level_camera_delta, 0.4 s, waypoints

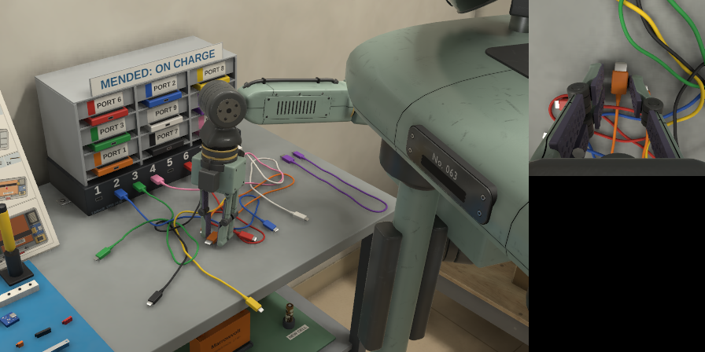R -73 716 980, -5 99 -12, -91 0 41, 27. Base. Camera 737, 1 52 85, 100 -2 0

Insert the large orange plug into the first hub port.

R502501504500500500496 B500500500
